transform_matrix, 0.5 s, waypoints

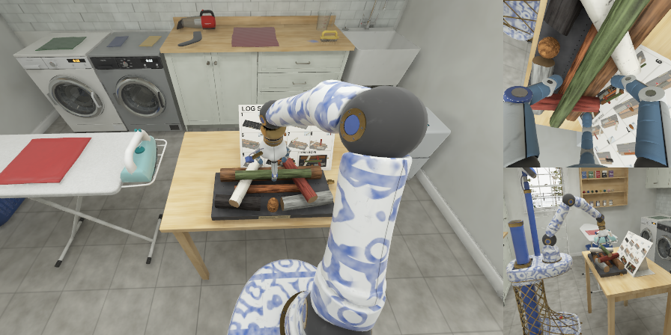R 536 50 184, 15 -8 -99, 99 0 15, 82, tips 0 -50 147, 42 24 147, -42 24 147. Base. Head -2 49. Camera 19 148 769, 66 -3 -75, -4 -100 0
matrix: 0.014 0.989 0.148 0.536 0.997 -0.002 -0.082 0.050 -0.081 0.148 -0.986 0.184; gripper: 0.082; thumb: 0.000 -0.050 0.147; index: 0.042 0.024 0.147; middle: -0.042 0.024 0.147
base: 0.000 0.000 0.000
head: -0.041 0.851

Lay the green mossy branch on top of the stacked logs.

matrix: 0.006 0.945 0.328 0.509 1.000 -0.006 -0.001 0.022 0.001 0.328 -0.945 0.267; gripper: 0.090; thumb: 0.000 -0.053 0.147; index: 0.046 0.027 0.147; middle: -0.046 0.027 0.146
head: -0.044 0.850
